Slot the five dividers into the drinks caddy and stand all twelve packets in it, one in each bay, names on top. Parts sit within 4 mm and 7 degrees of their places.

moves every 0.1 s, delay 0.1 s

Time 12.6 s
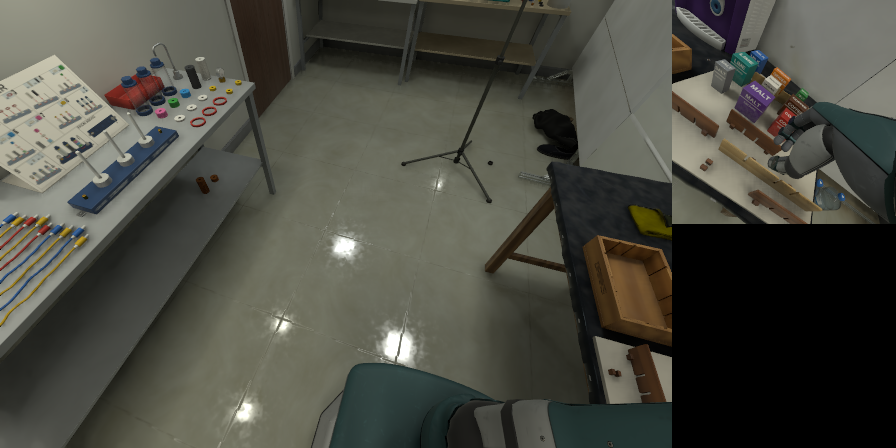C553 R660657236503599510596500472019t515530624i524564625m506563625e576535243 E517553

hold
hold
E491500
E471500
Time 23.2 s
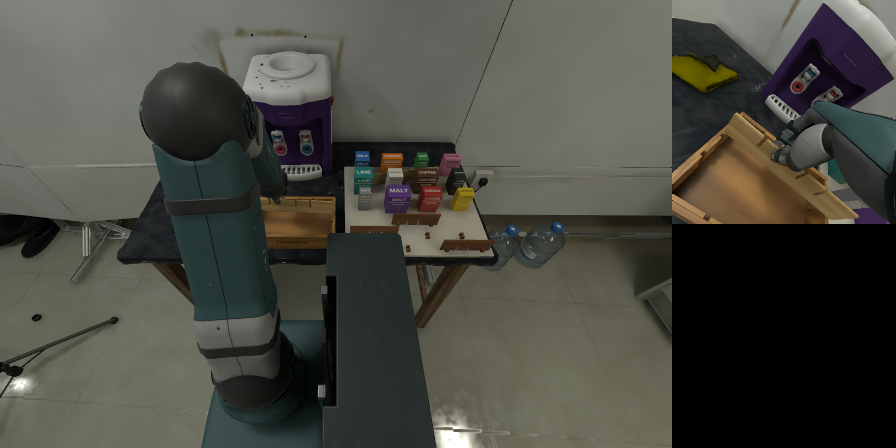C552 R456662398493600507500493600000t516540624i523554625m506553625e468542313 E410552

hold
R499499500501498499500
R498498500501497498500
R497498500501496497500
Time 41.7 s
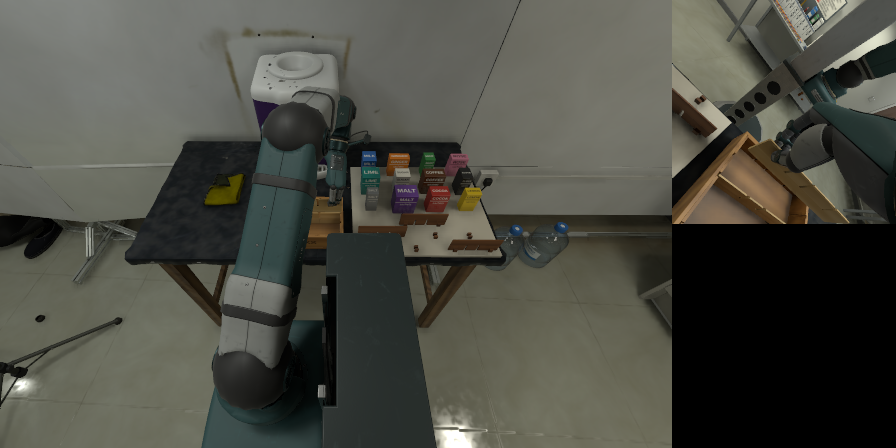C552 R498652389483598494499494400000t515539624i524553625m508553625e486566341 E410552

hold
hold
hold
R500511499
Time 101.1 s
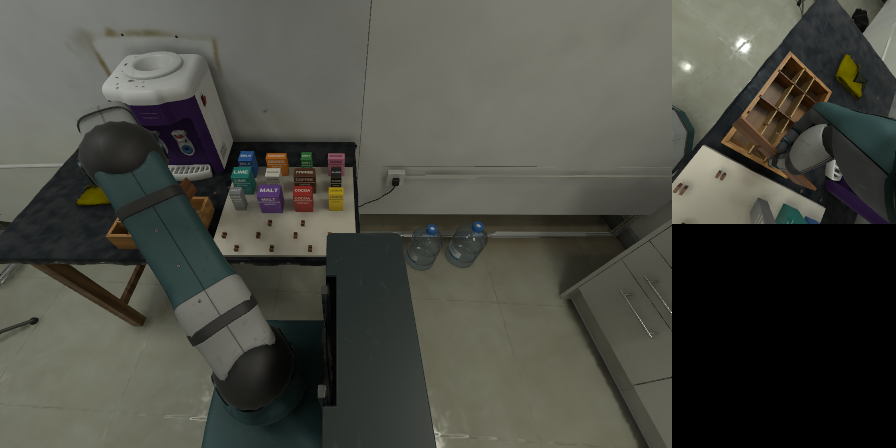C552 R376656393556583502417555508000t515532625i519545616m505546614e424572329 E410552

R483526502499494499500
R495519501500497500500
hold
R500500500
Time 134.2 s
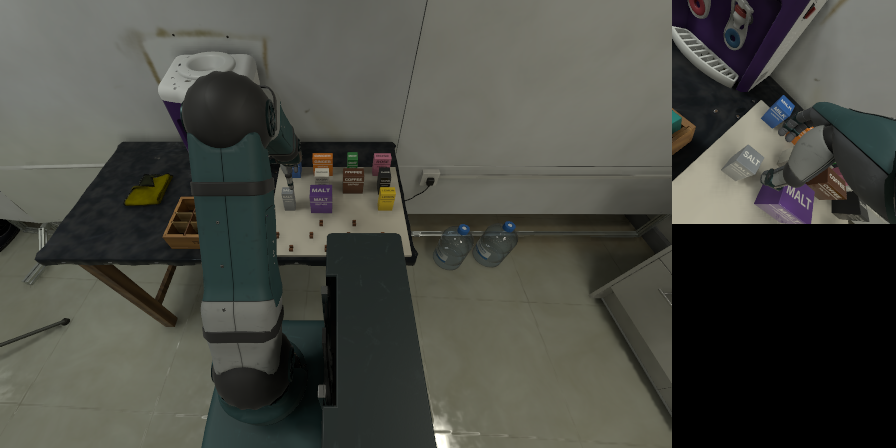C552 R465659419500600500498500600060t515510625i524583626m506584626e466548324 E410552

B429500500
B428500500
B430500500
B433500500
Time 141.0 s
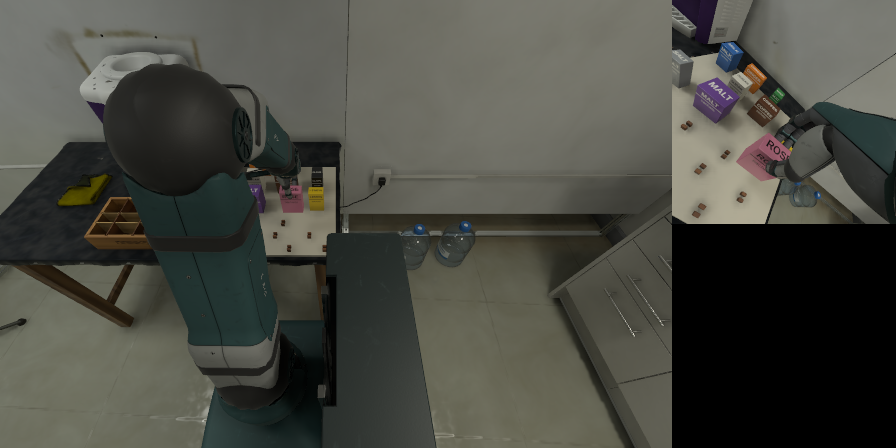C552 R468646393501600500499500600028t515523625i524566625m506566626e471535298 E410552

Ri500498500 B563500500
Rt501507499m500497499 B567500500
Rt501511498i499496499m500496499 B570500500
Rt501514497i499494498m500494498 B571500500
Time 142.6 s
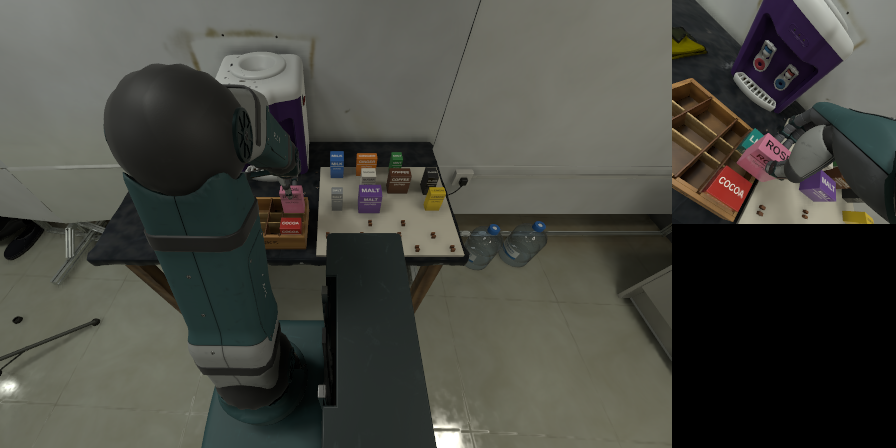C552 R468646393501600500499500600028t515523624i524566626m506566625e472535298 E410552

Rt500504499
Rt500508499i500497499m500497499
Rt501513498i499495499m500496499
Rt501517496i499493498m500493498
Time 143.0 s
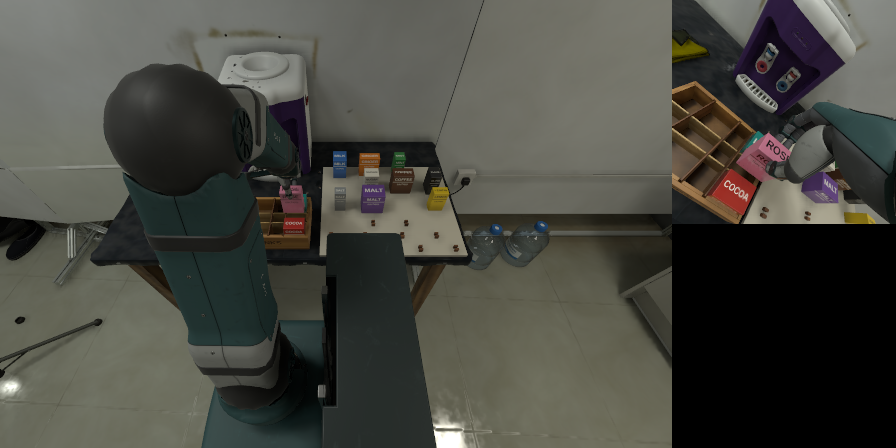C552 R468646393501600500499500600027t515524624i524566625m506566625e471535298 E410552

Rt501515496
Rt501511498i499494499m500494498
Rt500508498i499495499m500495498
Rt500506499i499496499m500496499
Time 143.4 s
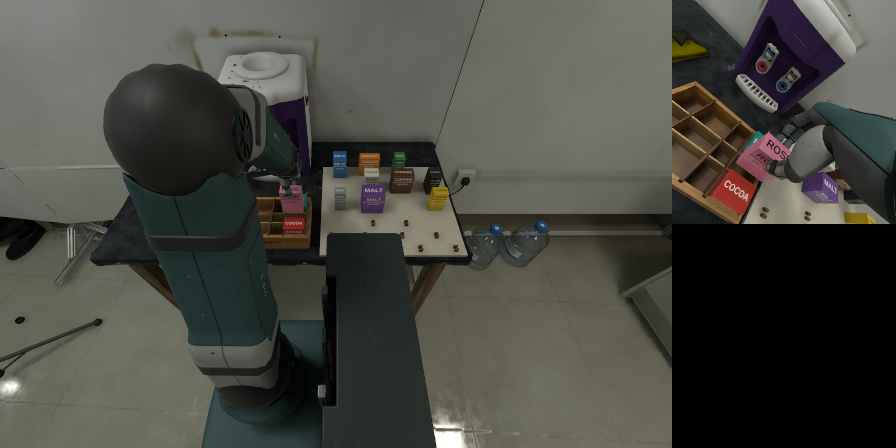C552 R468646393501600500499500600027t515524624i524566626m507566626e471535298 E410552

Rt500505499i500497499m500497499
Rt500504499i500498499m500498499
R500501500
R501509500
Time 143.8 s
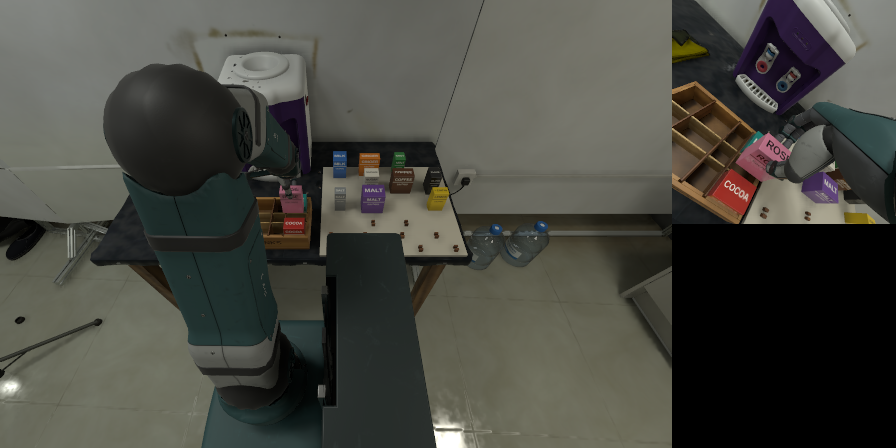C552 R468646393501600500499500600028t515523624i524566625m507566626e471535298 E410552

R502518501501500500500t501509499i499496500m499496499
R501523501t502514497i499494499m499494498
R501522500t502517496i499492498m499492497
R500514500t501513497i499493498m500493498
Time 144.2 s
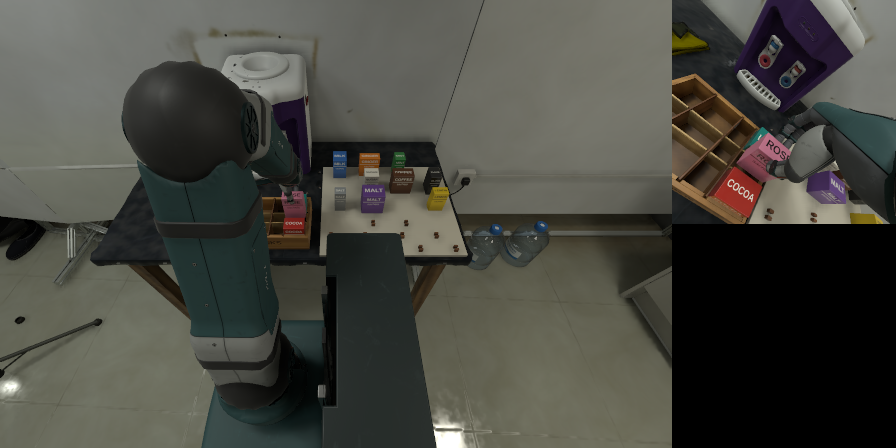C552 R468653394501600501500499600027t515524624i524566626m506566625e471537302 E410552

Rt501509498i499495498m500495498
Rt501507499i500496499m500496499
Rt500506499i500497499m500497499
Rt500507499
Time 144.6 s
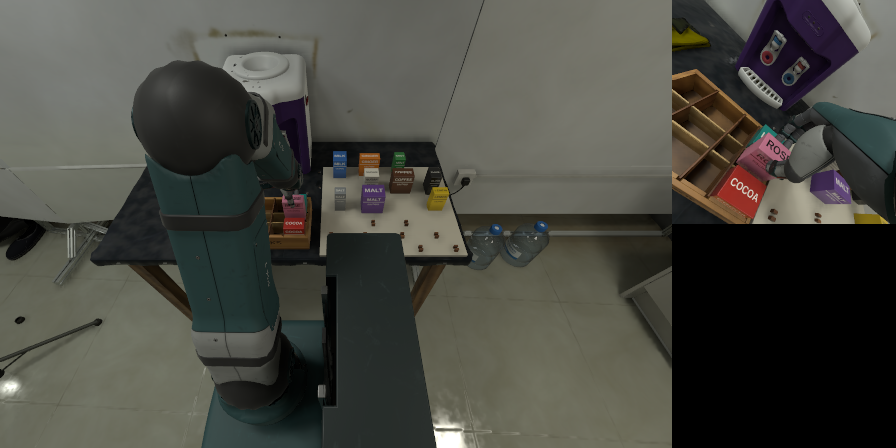C552 R468656394501600501500499600027t515524624i524565625m506565625e471538305 E410552

R500503499
R501506499t500507499
R501511500t501506499
R500516500
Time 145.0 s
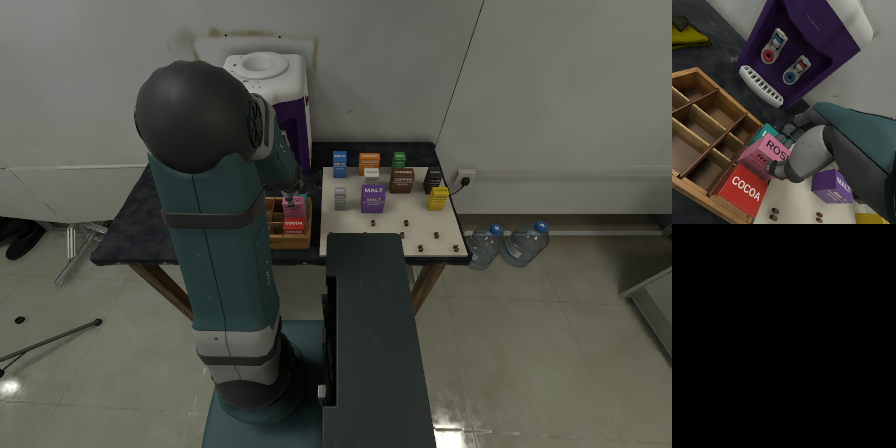C552 R469658394501600501500499600028t515523624i524565625m506566626e471539307 E410552

R500521500
R500522500t500506499
R500514500
R500505499
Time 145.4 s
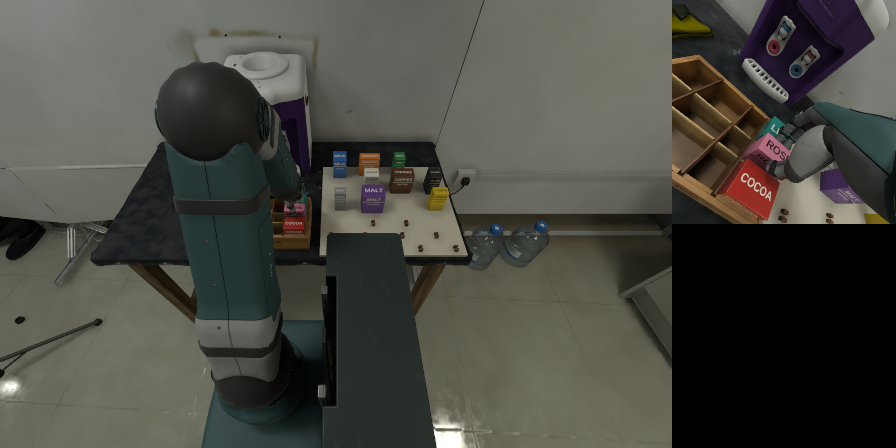C552 R469666393501600501500499600028t515523625i524565625m506566626e471541312 E410552

hold
hold
Rt500504499i500498499m500498499
Rt500501500i500499500m500499500
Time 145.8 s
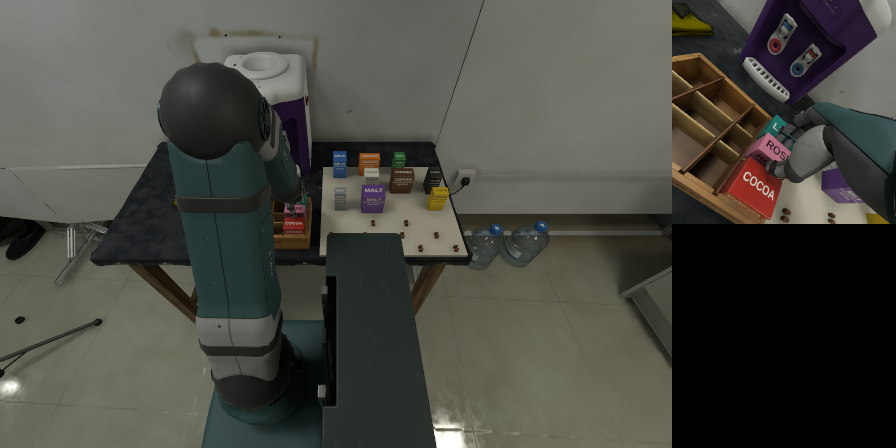C552 R468666393501600501500499600028t515523624i524565625m506566625e471542314 E410552

Rt500499500i500501500m500501500
Rt500497500i500503500m500503500
Rt500495500i500505500m500505500
Rt500485500i500517500m500518500
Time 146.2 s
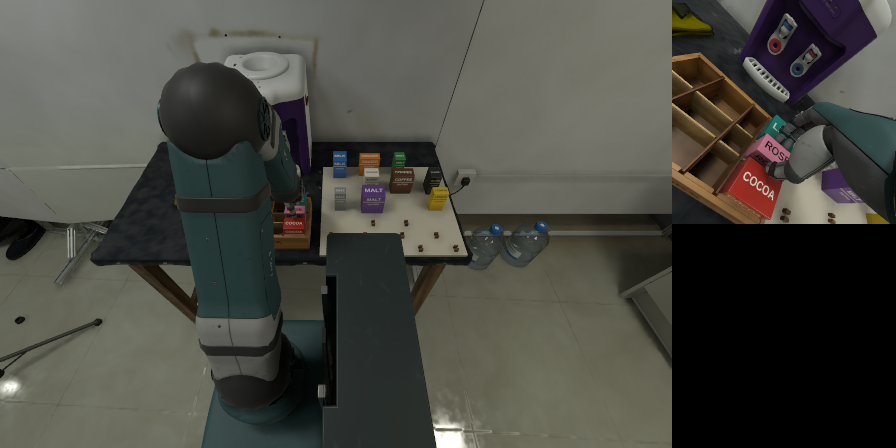C552 R468666393501600501500499600032t515521625i524567625m506568626e471542314 E410552

Rt500476500i500527500m500527500
Rt500481500
Rm500513499
hold
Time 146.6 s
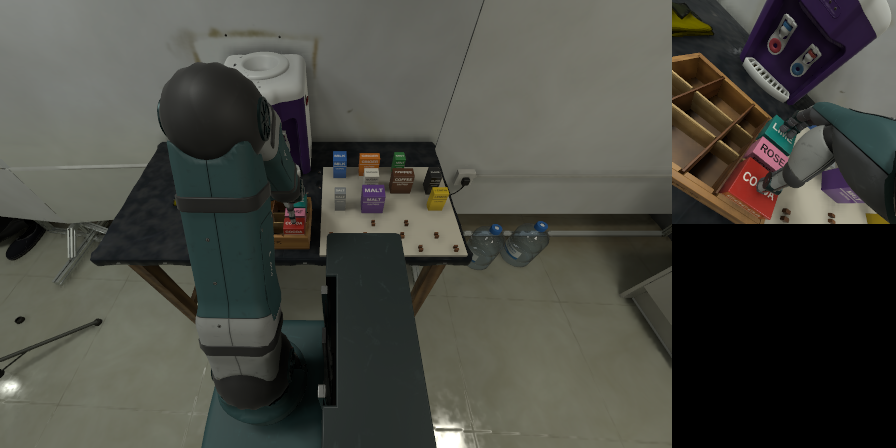C552 R468666393501600501500499600080t515499625i524594625m507593626e471542314 E410552

Ri499501500
hold
R500498500t500501500
R500487501
R500475504
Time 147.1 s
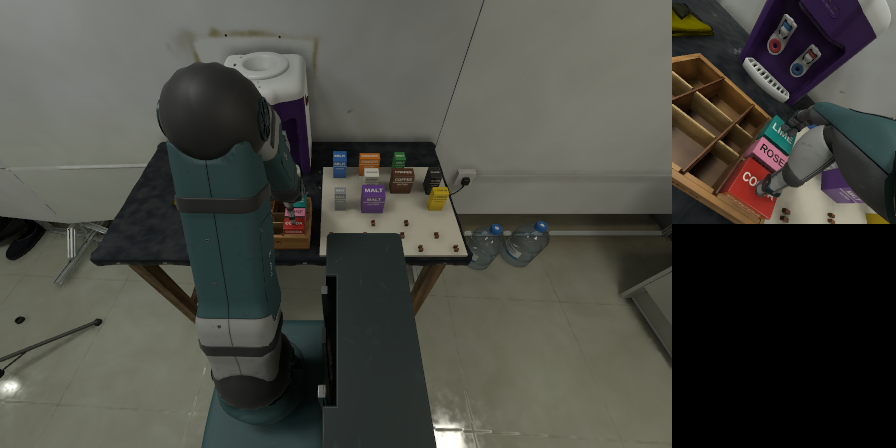C553 R468664393501600501500499600083t515498625i524595625m507596625e471541312 E410552

R498475517
R496483533
R495496544499500501500
R494504547
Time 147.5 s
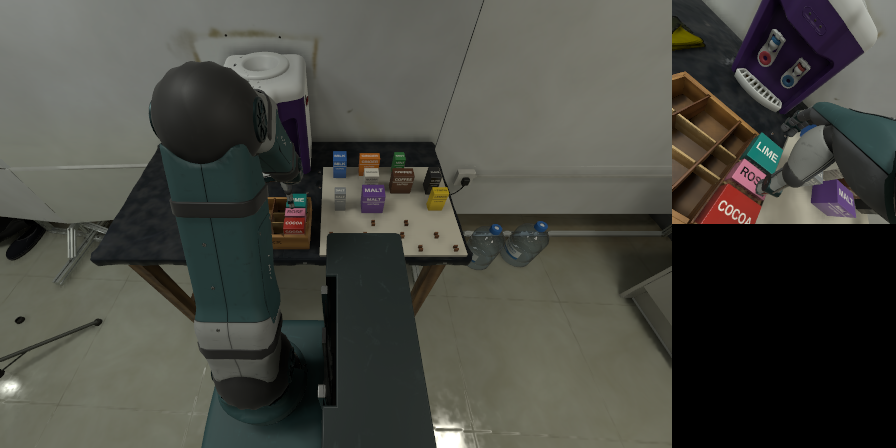C552 R467657406500600500499500600083t515498625i524595625m507596625e471542314 E410552

R494506542500499500500
R495505534
R498503520
hold
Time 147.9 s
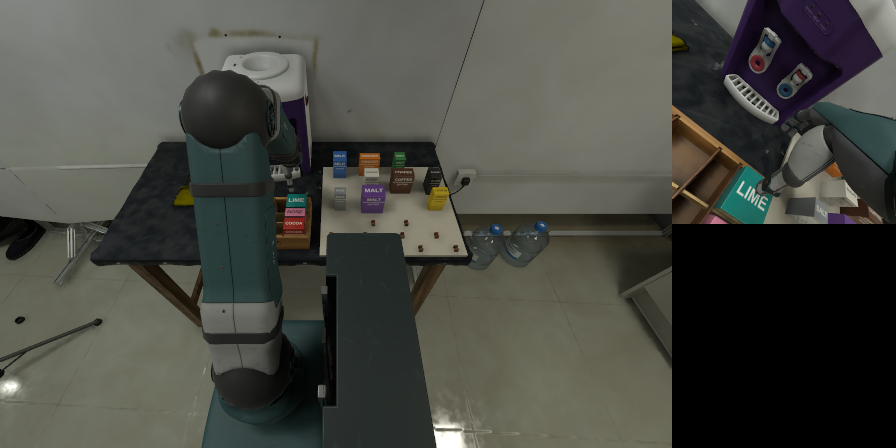C552 R465659419500600500498500600083t515498625i524595625m507596625e470548323 E410552

hold
hold
R499500500500500500500
B496500500
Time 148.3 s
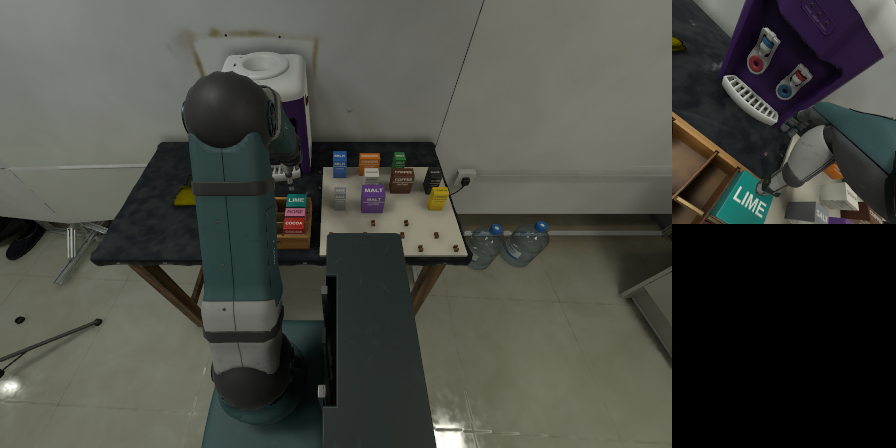C552 R465659420500600500498500600083t515498625i524595625m507596625e470549324 E410552

B488500500
B479500500
B470500500
B462500500
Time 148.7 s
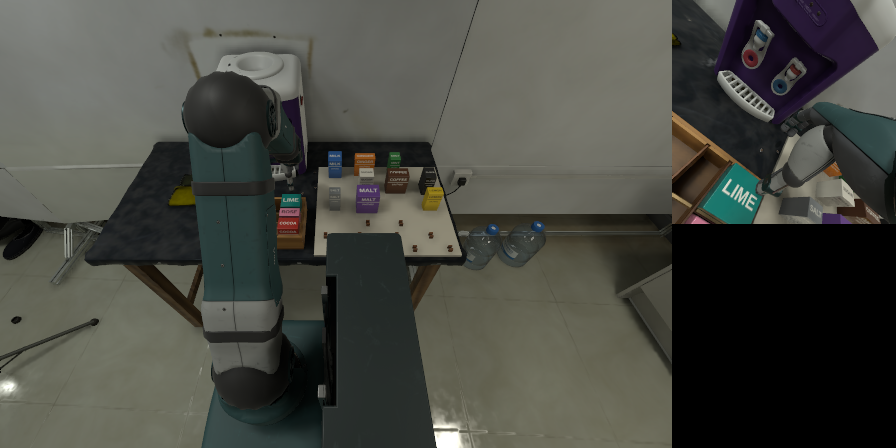C552 R465659420500600500498500600083t515498625i524595625m507596625e471549325 E410552

B454500500
B448500500
B442500500
B438500501
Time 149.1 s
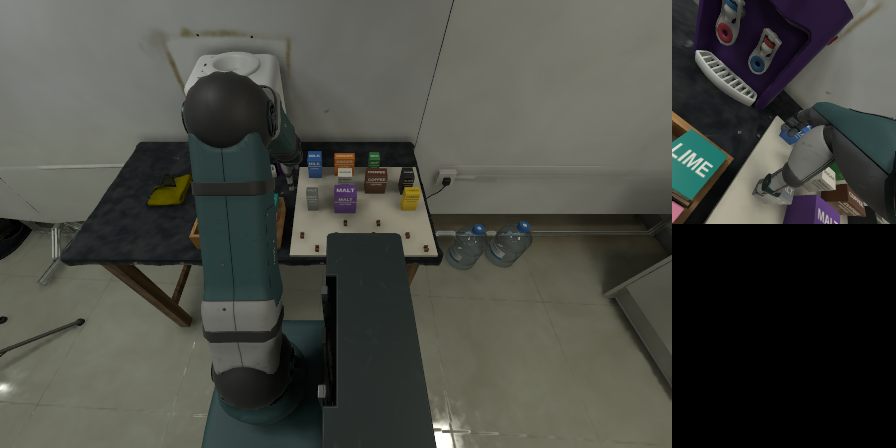C552 R465659420500600500498500600083t515498625i524595625m507596625e471549325 E410552

B434500501
B430500500
B428500500
R501500500 B428500500
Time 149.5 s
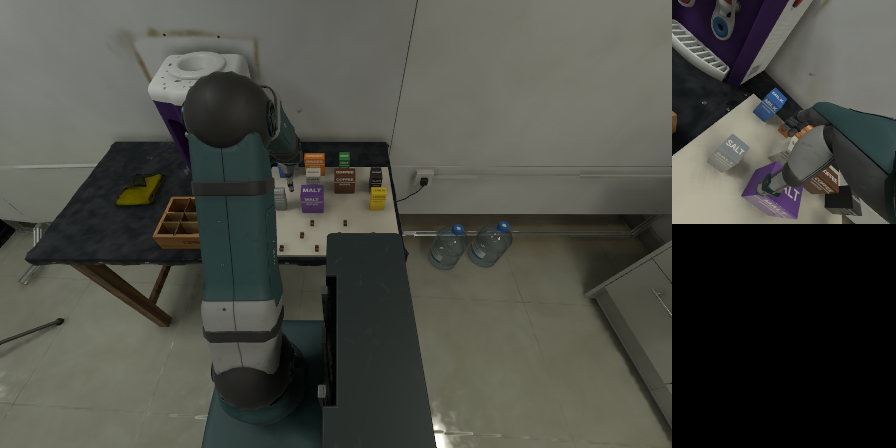C552 R465659420500600500498500600083t515498625i524595625m507596625e470549325 E410552

B428500500
B430500500
B433500501
B437500501
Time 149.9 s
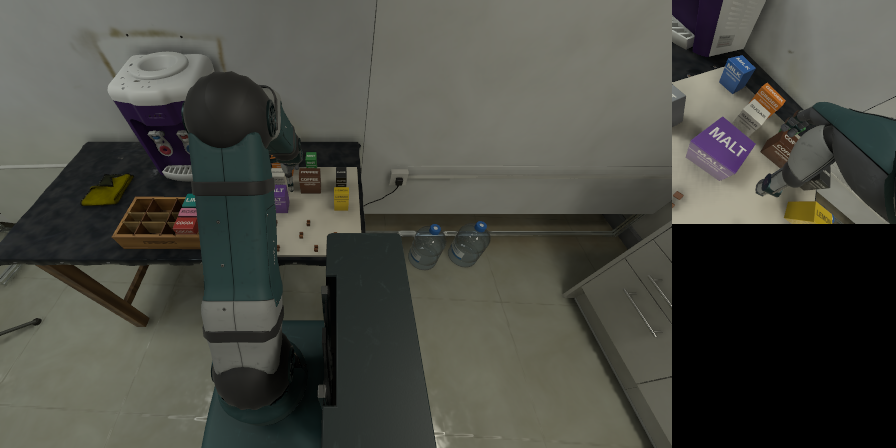C552 R465659420500600500498500600083t515498625i524595625m507596625e470549325 E410552

B441500500
B447500500
B453500500
B461500500
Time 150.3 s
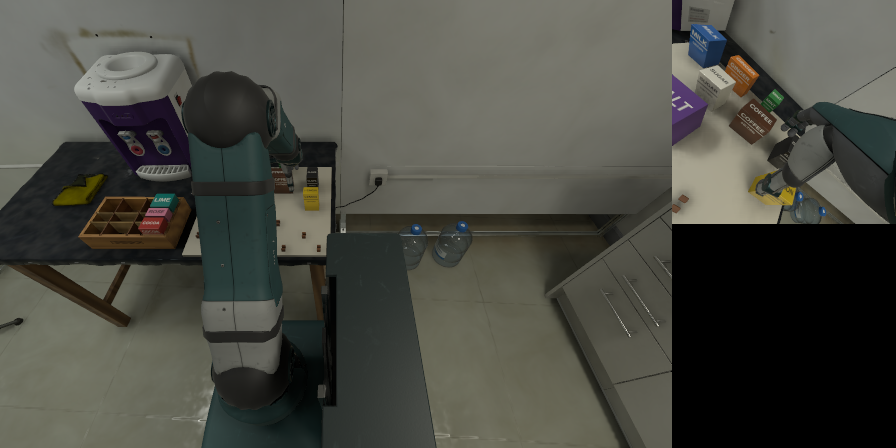C552 R465659420500600500498500600083t515498625i524595625m507596625e470549325 E410552

B469500500
B478500500
B486500500
hold
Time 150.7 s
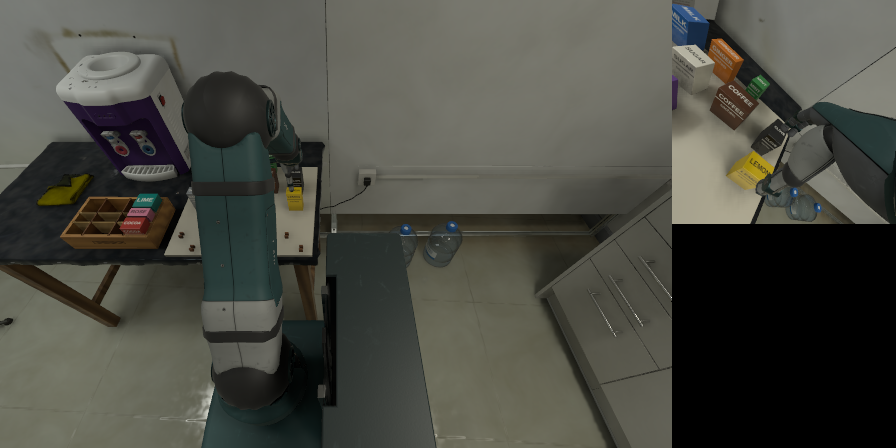C552 R465659420500600500498500600083t515498625i524595625m507596625e470549325 E410552

hold
hold
hold
hold
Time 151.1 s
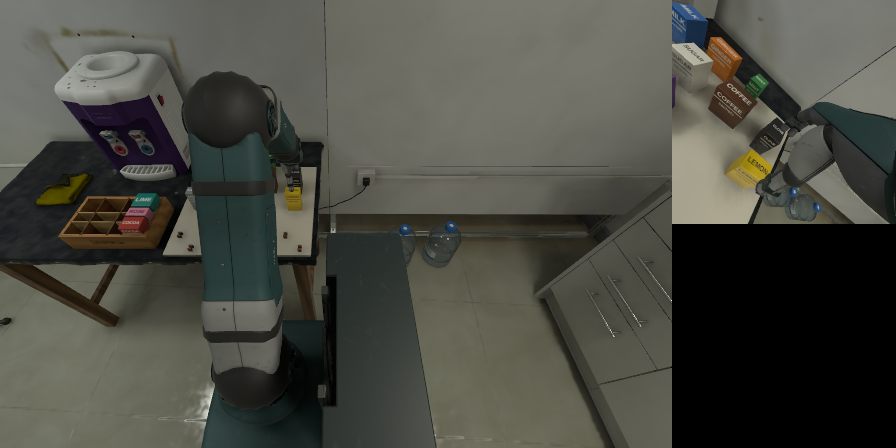C552 R465659420500600500498500600083t515498625i524595625m507596625e470549325 E410552

hold
R500500501
R500500509
R499500519
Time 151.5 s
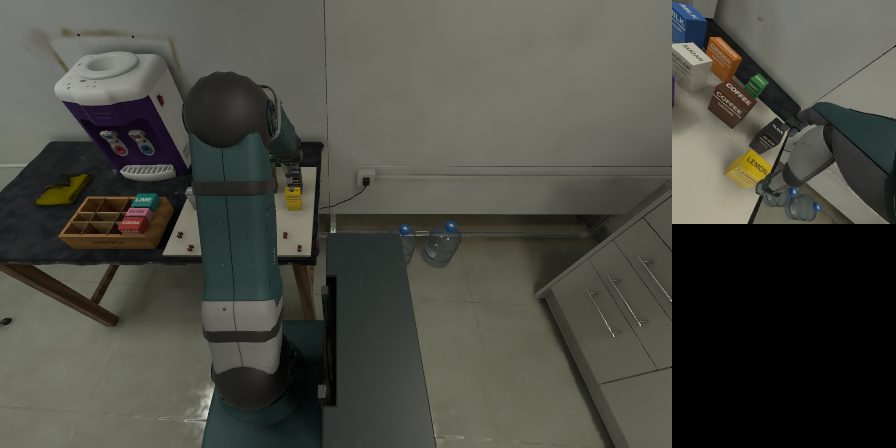C552 R465659421500600500498500600083t515498625i524595625m507596625e470549326 E410552

R498500528
R497500533
R498500531500500501500
R498500524
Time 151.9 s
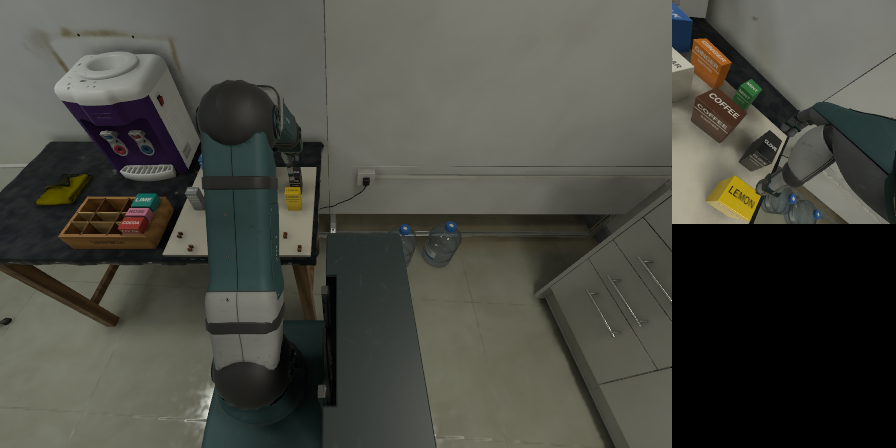C552 R464659433500600500498500600083t515498625i524595625m507596625e470554331 E410552

R499500513
hold
hold
hold
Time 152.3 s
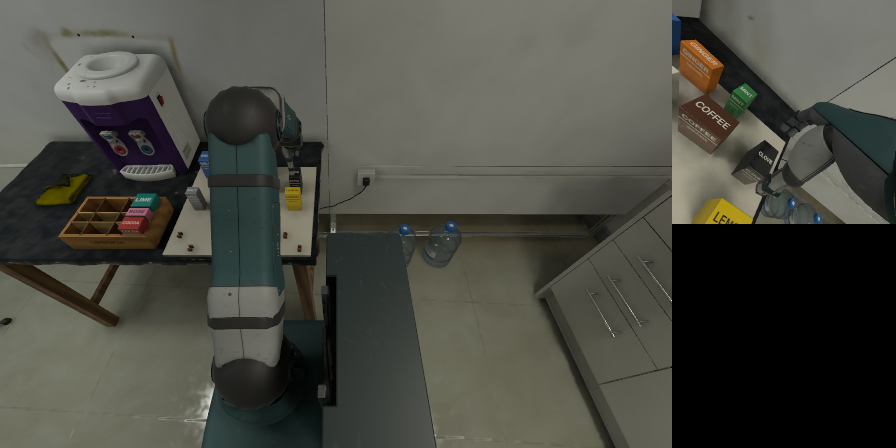C552 R464659437499600500499500600083t515498625i524595625m507596625e470558335 E410552

R501511501t500510500i500488500m500488500
R501522501501500500500
R500527501t500510500i500488500m500488500
R500525501t500509500i500495500m500495500
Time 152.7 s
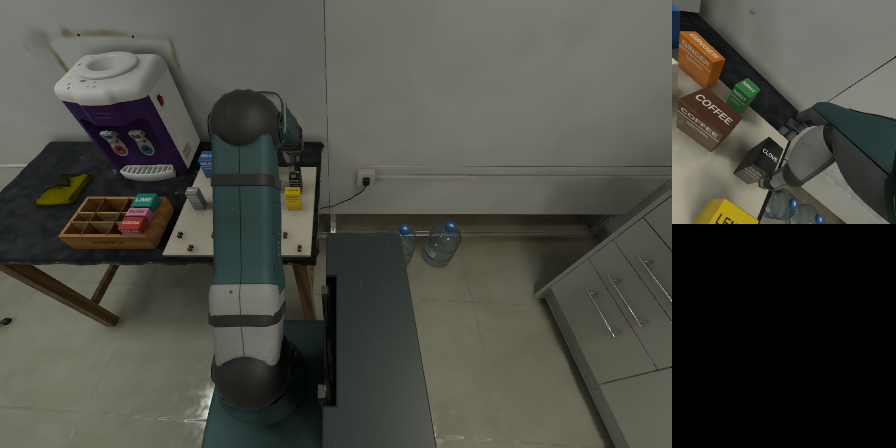C552 R464667438500600500499500600062t515507625i523584625m507585625e470561338 E410552

R500515500t500507500i500495500m500495500
Rt500502500m500496500
R500500499t500498500i501500500m500499500
Rt501514498i500493499m500494498
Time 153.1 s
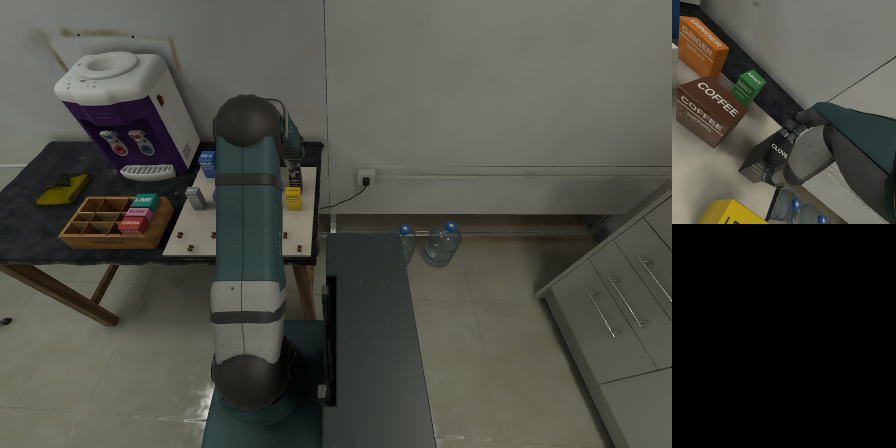C552 R464670438500600501499499600054t515511625i524580625m507580625e470563340 E410552

Rt502531494i499485498m499486497
R500498500t503541488i498479496m499481494
R500487500t503532492i498483497m499484496
R500474500t502528494m500485497
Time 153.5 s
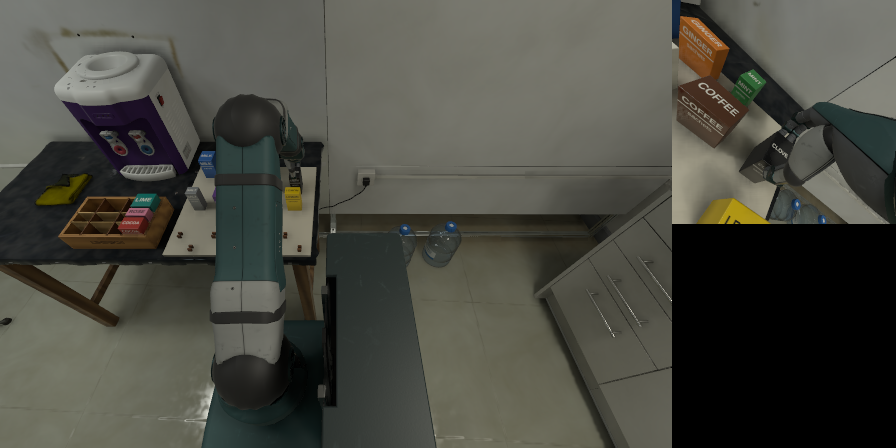C552 R464670438500600501499499600049t515515624i524579625m506579625e470563340 E410552

R500462500t501519496i499488498m500489498
R500456498t501513498i500491499m500492499
R500455490t501509499i500493500m500494499
R501461480t501508499i500495500m500496499
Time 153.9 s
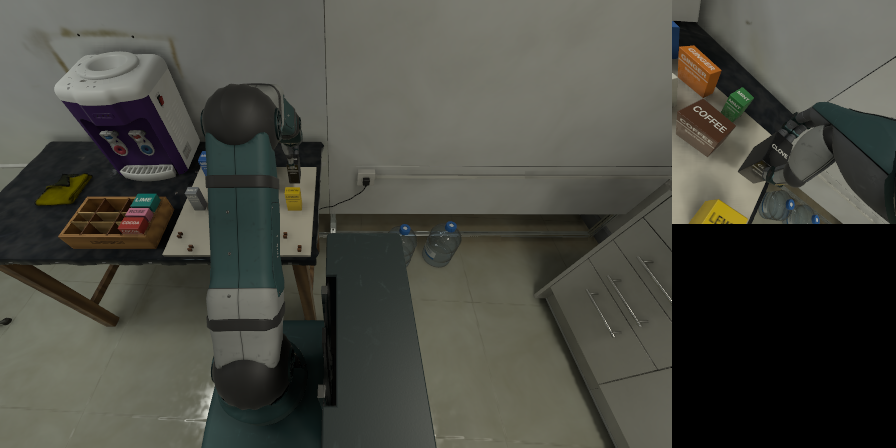C552 R464652436500600501499499600050t515513624i524578625m506578625e470554331 E410552

R502475467t500506500i500496500m500497500
R502490457499501500500t500505500i500497500
R502499453t500504500m500498500
R502501453i499498500
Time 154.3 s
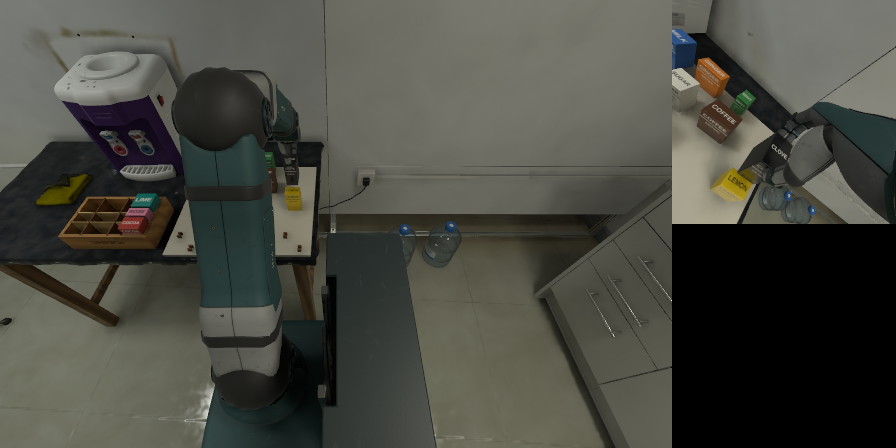C552 R465645422499600501499499600052t515512625i524578626m506578626e470546321 E410552

R502501459t500506499i499497499
R501501467t500508499i499496499m500497499
R500501482t501509499m500496499
R500501494t501510500i500495500
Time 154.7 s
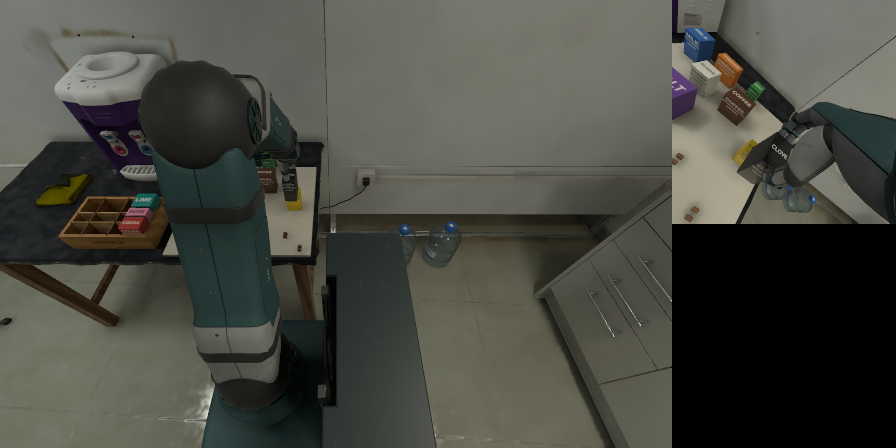C552 R466645406499600501500499600052t515512624i524578625m506578625e471539308 E410552

hold
Rt500509499
Rt500507499i500496499m500497499
Rt500506499i500497499 B504500500
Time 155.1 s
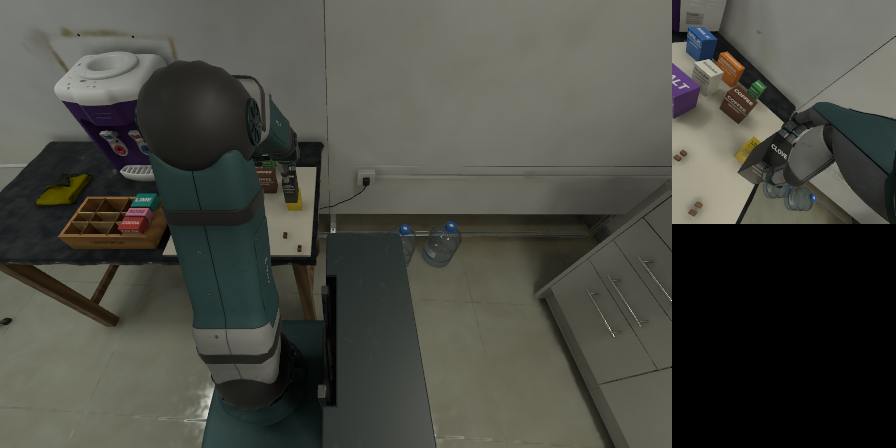C552 R466646406499600500500500600051t515512624i524578626m507578625e471539307 E410552

Rt500505500m500498500 B511500500
Rt501508500m500497500 B520500500
Rt501510499i499495500m500496499 B527500500
Rt501511499m500495499 B535500500
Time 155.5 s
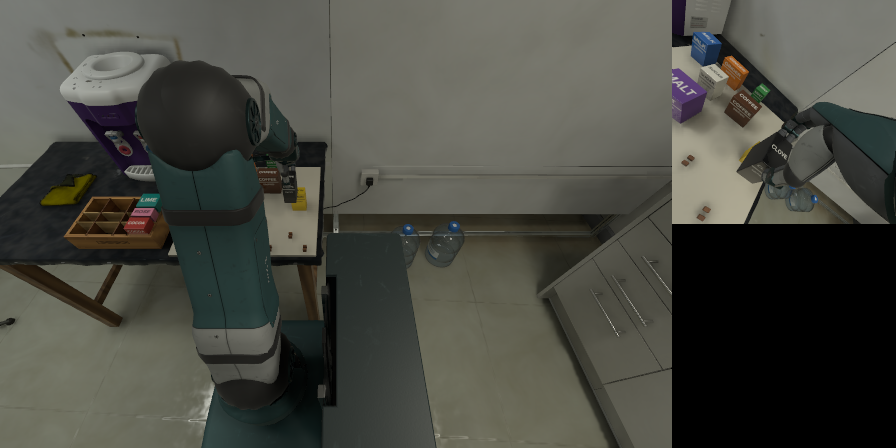C552 R465646406499600500499500600051t515512624i524578625m507578625e470539307 E410552

B542500500
Rt500509499 B549500500
Rt500508499m500496499 B555500500
Rt500506500i500496500 B559500500
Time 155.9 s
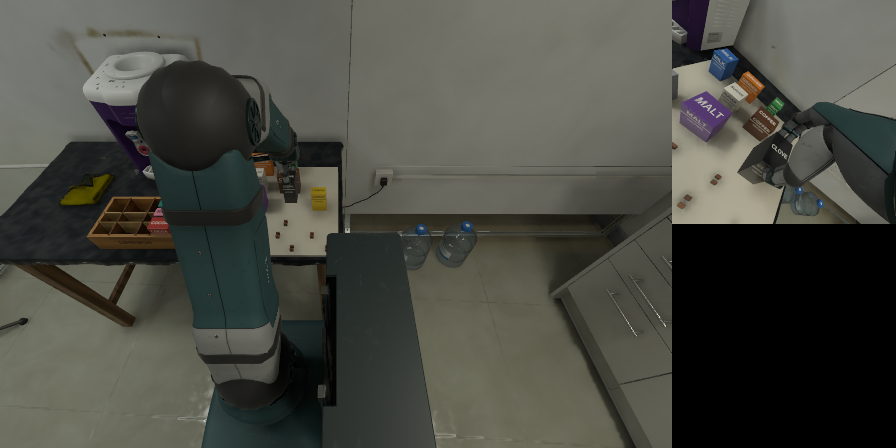C552 R466646406499600500500500600051t515512624i524578625m507578625e471539307 E410552

Ri500497500m500497500 B564500500
Rt501506500 B568500500
B571500500
B572500500
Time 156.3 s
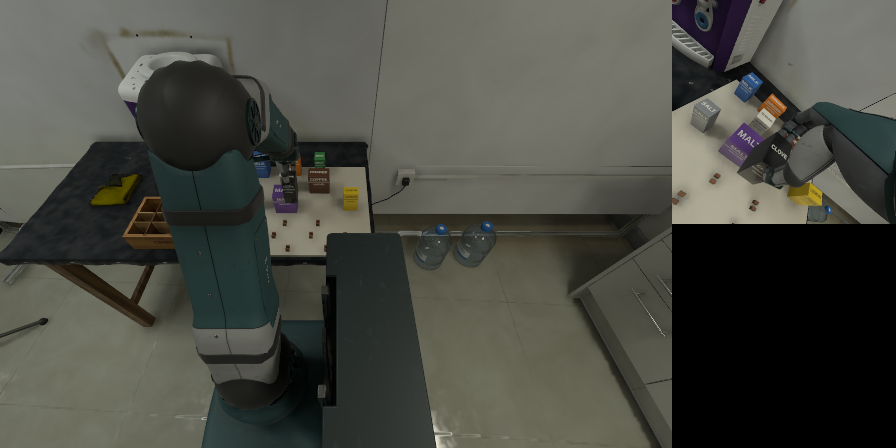C552 R466646406499600500500500600052t515512625i524578626m507578626e474539307 E410552

B573500500
B573500500
B572500500
B570500500
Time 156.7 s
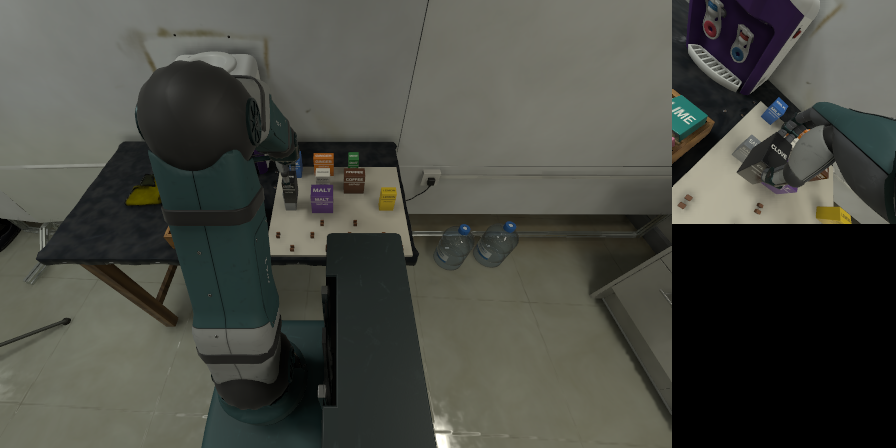C552 R466646406499600500500500600052t515512625i524578626m507578626e475539307 E410552

B566500500
B563500500
Rt500506500 B558500500
B553500500
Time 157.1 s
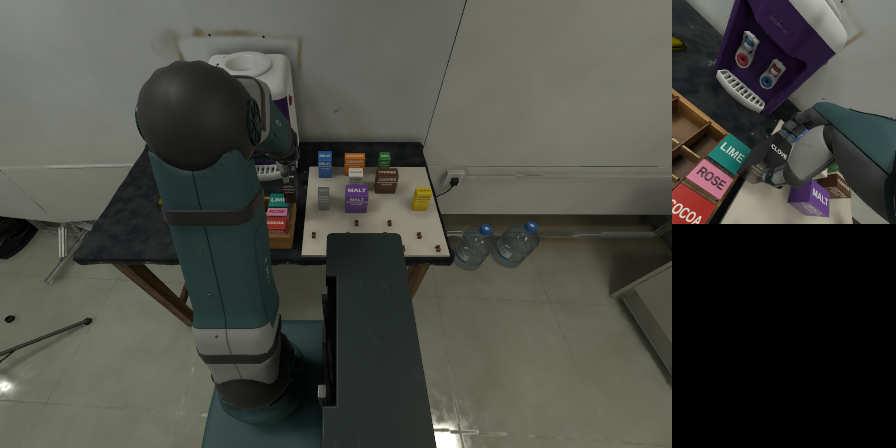C552 R466646406500600500500500600052t515512625i524578626m507578626e471539307 E410552

B546500501
Rt500507499 B539500501
Rt500508499m499497499 B532500500
Ri500496499 B525500500
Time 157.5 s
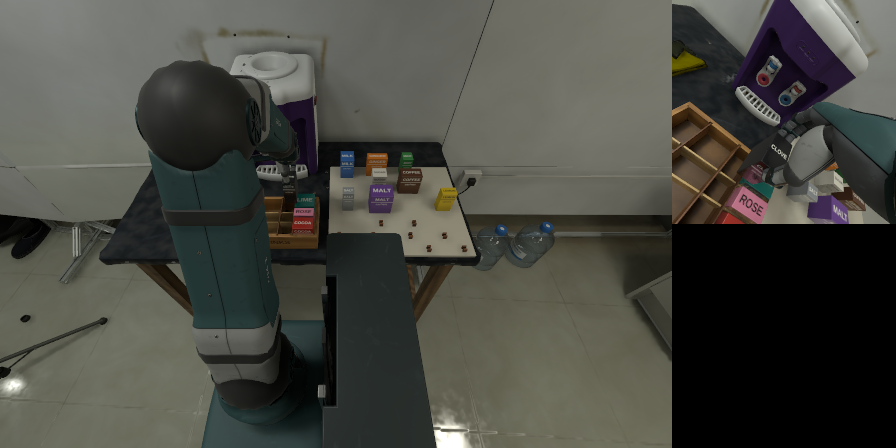C552 R466646406500600500500500600052t515512624i524578626m507578626e471539307 E410552

Rt500507500 B517500500
Rt500506500i500497500m500497499 B509500500
hold
Rt501510499i499496500m500496499
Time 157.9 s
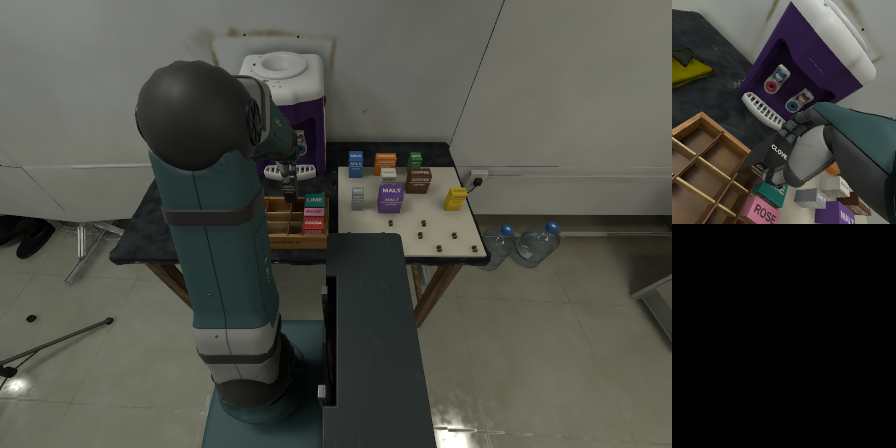C552 R466646406500600500500500600052t515512625i524578626m506578625e471539307 E410552

Rt501511499i499495499
hold
Rt500508499
Rt500507499i500496499
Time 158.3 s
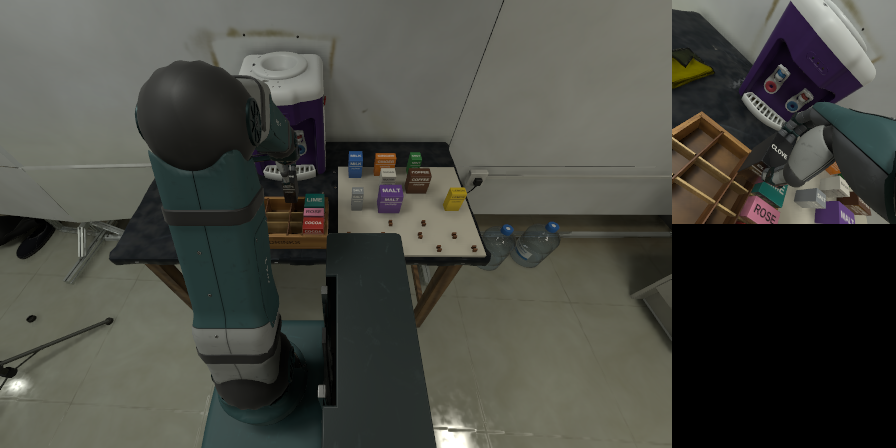C552 R466646406499600500500500600051t515512624i524578625m506578625e471539307 E410552

Ri500496500
Rt500507500m500497500
Rt500509500m500496499
hold
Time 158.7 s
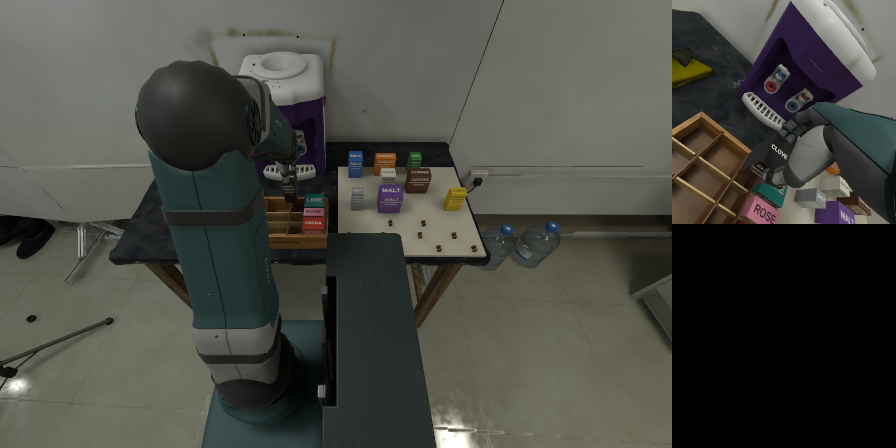C552 R466646406499600500500500600052t515512624i524578626m506578625e471539307 E410552

R501502500t501508499
R506510500502500499500m500497499
R510518500503500499500
R507523500
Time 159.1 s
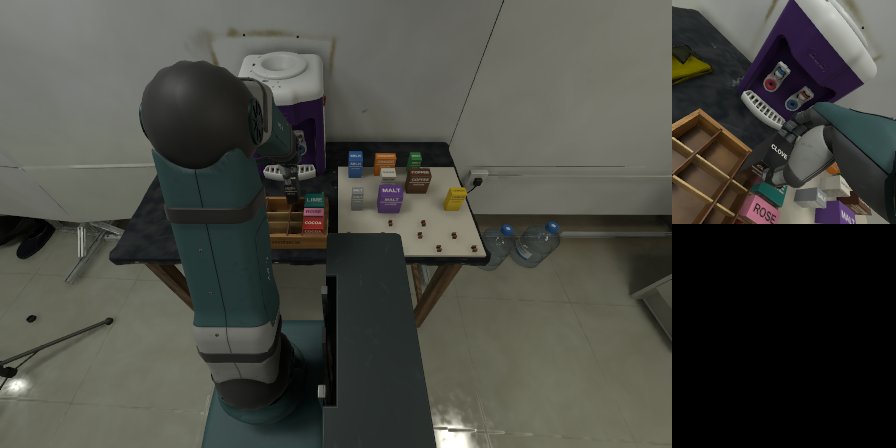C552 R467649406500600502500498600051t515512624i524578626m506578625e471539308 E410552

R503523500501500500500t500507500
R501514500
hold
Rt500508500
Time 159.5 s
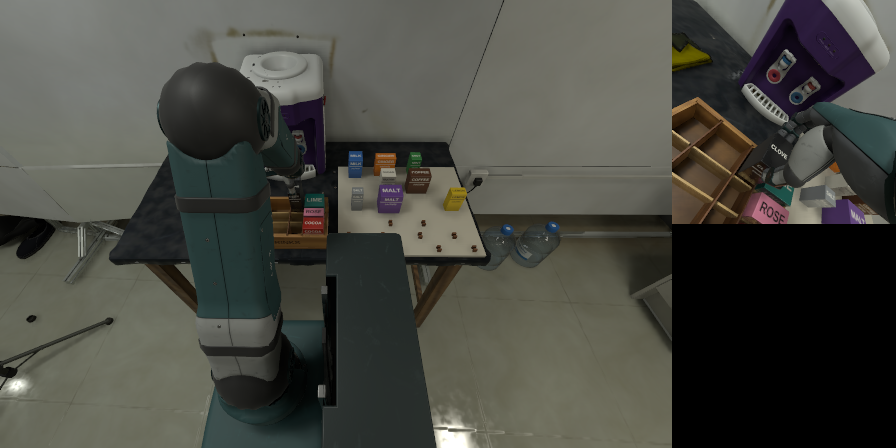C552 R469656406501600503500497600052t515512625i524578626m506578625e471542313 E410552

Rt500509499m500496499
R500501500t500510499i500495499
R500504500
R500508500t501509499
R500516500t501508500i499496500
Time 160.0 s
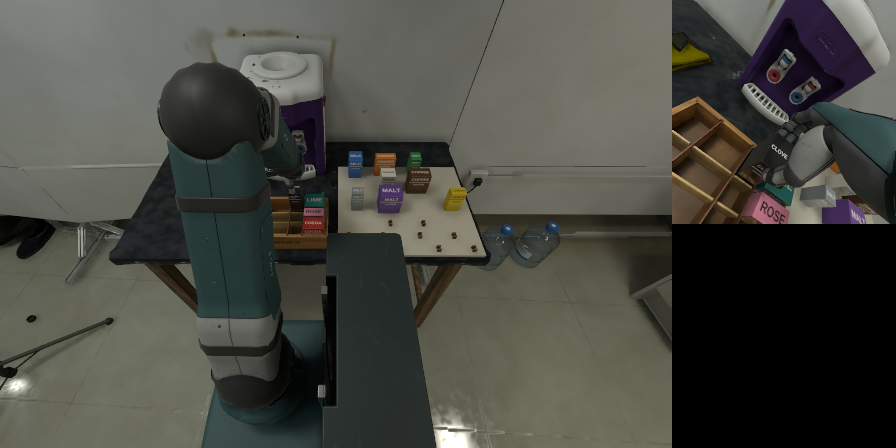C552 R469657406501600503500497600051t515512624i524578625m506578625e471542315 E410552

R500524500
R500529500
R500528500t501509499
R500517499t501510499i500495499
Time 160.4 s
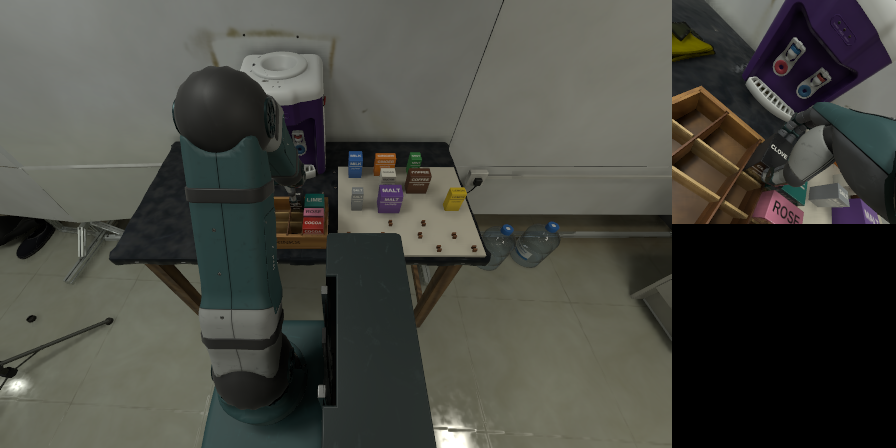C552 R468666406501600503500497600051t515512625i524578626m506578625e471546320 E410552

R500506499500501500500t501511499
Rt500510499
R500500500500500500500t500509499
Rt500506500i500497500m500497500
